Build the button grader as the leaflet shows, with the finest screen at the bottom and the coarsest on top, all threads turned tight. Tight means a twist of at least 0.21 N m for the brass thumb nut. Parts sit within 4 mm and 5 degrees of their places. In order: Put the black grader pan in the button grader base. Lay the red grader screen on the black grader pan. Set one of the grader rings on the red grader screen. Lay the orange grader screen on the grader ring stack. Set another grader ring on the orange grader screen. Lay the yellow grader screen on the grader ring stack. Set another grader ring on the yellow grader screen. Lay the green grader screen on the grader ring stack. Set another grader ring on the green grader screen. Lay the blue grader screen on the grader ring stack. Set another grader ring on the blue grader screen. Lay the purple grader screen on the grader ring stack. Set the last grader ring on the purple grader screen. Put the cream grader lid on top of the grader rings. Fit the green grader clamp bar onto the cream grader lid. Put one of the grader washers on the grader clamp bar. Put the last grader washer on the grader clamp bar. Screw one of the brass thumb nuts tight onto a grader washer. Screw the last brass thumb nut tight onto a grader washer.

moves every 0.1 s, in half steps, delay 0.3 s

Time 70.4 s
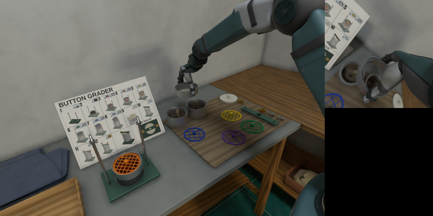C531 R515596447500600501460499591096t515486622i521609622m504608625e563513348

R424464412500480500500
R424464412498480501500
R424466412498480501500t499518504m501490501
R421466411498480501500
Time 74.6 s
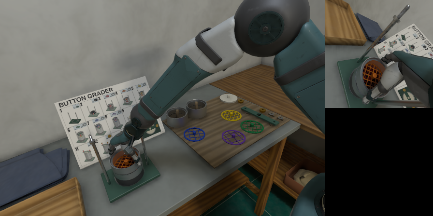C531 R450623369500600500413500549096t515484622i521608622m504607625e536514325

Rt500501500i500500501m500500501
Rt500498499i500502499m500502499
Rt500497497i500503497m500504497
Rt500493496i500508494m500510493
Rt500493495i500510493
Rt500496498i500505498
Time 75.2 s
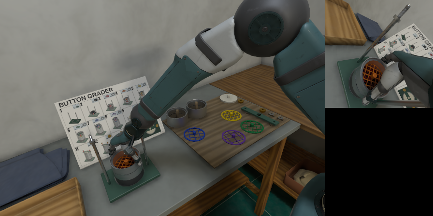C531 R450623369500600500413500549096t515482621i522610622m504608625e536514325

hold
R500490500
R502470499
R503442503
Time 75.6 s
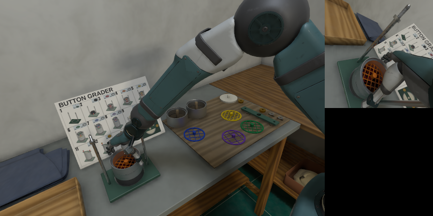C531 R450623369500600500413500549096t515476616i522619616m504617618e536514325

R507414506500502500500
R519404513500504500500t500509505i500487507m500489507
R538408524500508500500t500513506
R557424538499512498500i500487506m500488505
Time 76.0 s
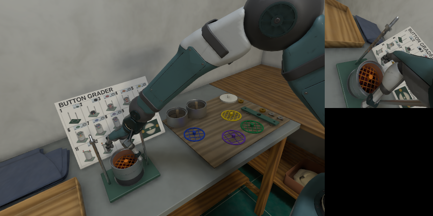C531 R450615370500600500413500549096t515476617i521617617m504618618e539512324

R572444551499516498500t501512504i500489503m500488502
R584464558500520500500i500491501m500489500
R593482563500520500500i500486500m500487500
R595496564500522500500t500504500i500488500m500488500
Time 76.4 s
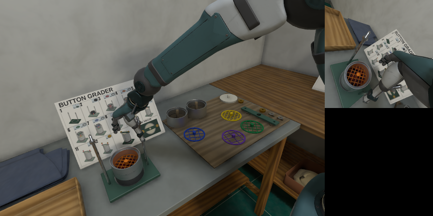C531 R459597375500600500416500555096t515487622i521604625m504605625e550504320

R594508567499522498500t500504500i500488500m500487500
R594514567499522498500t500512500i500487500m500488500
R594520565500522500500t500512500i500488500m500488500
R595522564502522499500t500512500i500488500m500488500
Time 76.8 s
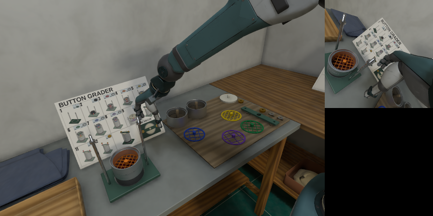C531 R477594387499600500426499567078t515496624i521588625m504590625e559501319

R596522566502522499500t500511500i500495500m500489500
R596522566500524500500t500511500i500495500m500495500
R595524564500524500500t500511500m500497500
R595524564499524498500t500506500i500499500m500500501
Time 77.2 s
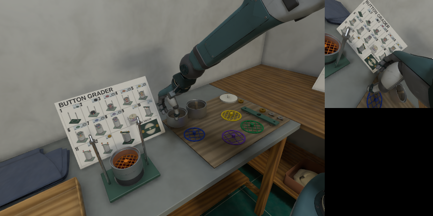C531 R496598400500600500437500578050t515509624i521573625m504574625e564500321

R596524566499522498500t500503499i500496499m500497499
R596524566502522499500t500504500i500499500m500499500
R595524564502522499500t500505499i500497499m500498499
R595526562500522500500t501512498i499493499m500497499
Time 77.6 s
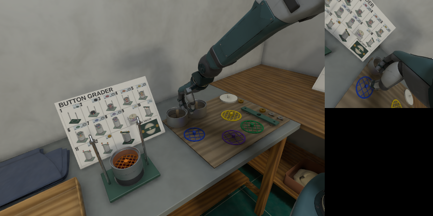C531 R515603413500600499452500587035t515520625i521570625m504570626e568500326

R595528562500522500500t500502500i500499500m500499500
R596530561500522500500t500507499i500497500m500498500
R595530562502520499500t499496501i500505501m500502501
R595532562502520499500
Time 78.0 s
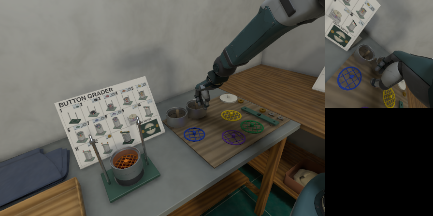C531 R533608426500600500466500594023t516528623i521564624m504567624e571503333

R595534562502520499500
R593538559500520500500
R590542558500518500500
R582548553502516499500
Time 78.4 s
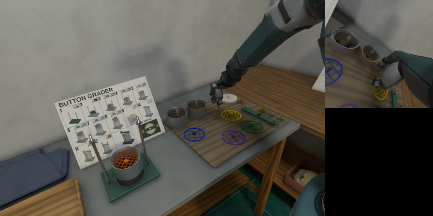C531 R552615439500600500481500598028t515526624i521568625m504568625e574507342

R568552543502512499500
R546550529502508499500
R524544513
R509530505
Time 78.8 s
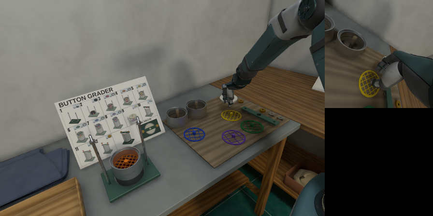C531 R569624450500600500493500600029t515525624i521569625m504569625e579514353

R504514500500500500500
R502504499
hold
hold
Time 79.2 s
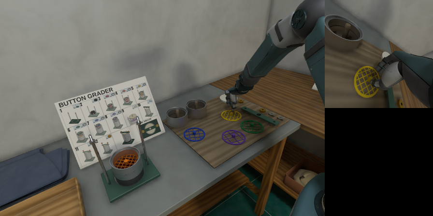C531 R574632453500600500496500600029t515525624i521569625m504569625e581520359

hold
R500516500
R498534501t500504500i500496500m500496500
R498544501i500498500m500499500
R500540500i500497500m500497500
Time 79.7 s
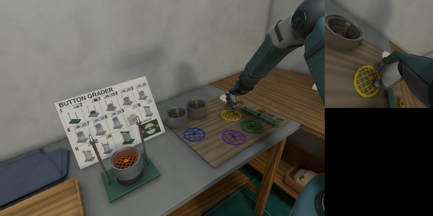C531 R574632453500600500496500600029t515525624i521569625m504569625e581520359

R500522500t500503499i500497499
R500508500t500499500i501500500m500499500
Rt500504499i500497499m500499499
Rt500502501i500497501m500495500
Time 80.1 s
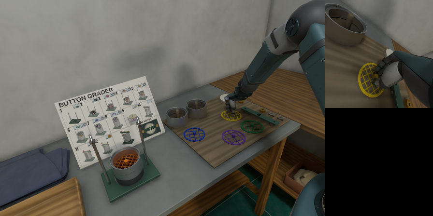C531 R574640453500600500496500600023t515529624i521566625m504566625e581524363

hold
Rt500502501i500497501
Rt500504500i500494500m500495500
Rt500505500i500493500m500495500
Rt500505500i500493500m500495500
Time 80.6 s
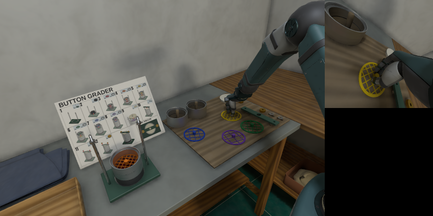C531 R573641453500600500496500600016t515531624i521563626m504562625e581524364

Rt500501500m500499500
Rt500506498i500496498m500498499
Rt501511496i499494497m500497498
hold
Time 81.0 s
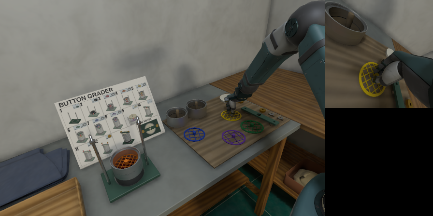C531 R573640453500600500496500600009t515534625i521557626m504558626e581524363

Rt501511497i499493498m500496498
Rm501495498
hold
hold
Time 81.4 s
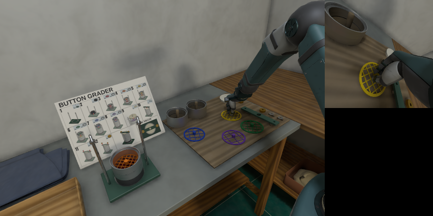C531 R573641453500600500496500600007t515535624i521556626m504558625e581524363

R499478498
R496454495
R483426488500496500500
R468412479500494500500
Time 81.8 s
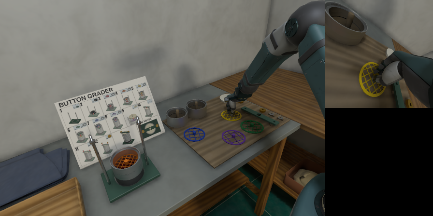C531 R573641453500600500496500600007t515535625i521555626m504557625e581524363

R451406470500490500500
R439412458500488500500t501512496i500493497
R427420452498484501500t501513496i500492497
R421428448498484501500t501515495m500494498
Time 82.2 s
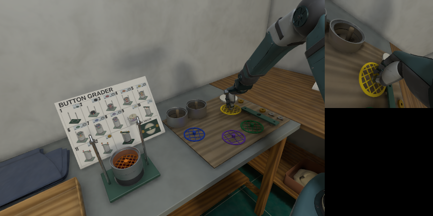C531 R570627451500600500494500600007t515535625i521555626m504557625e580517356

R416436446498482501500i499492497
R414442443500480500500
R409444441500480500500
R408448439498480501500
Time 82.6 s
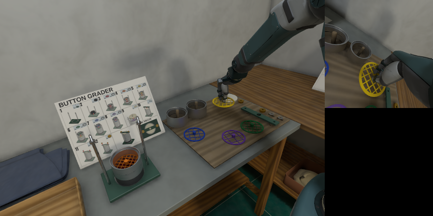C531 R557610441500600500484500599006t515535624i522555626m504558626e577507342

R406452440498478501500
R404454439498478501500
R404456439498478501500
R403458437498476501500
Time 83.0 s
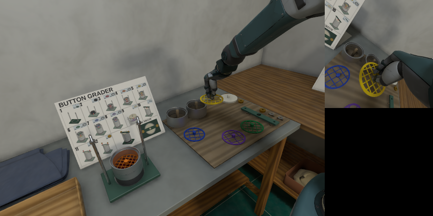C531 R539598429500600501470500595006t515536624i521555626m504558626e574501330

R403460437500476500500
R402462435500476500500
R401462433498476501500
R399464434498476501500
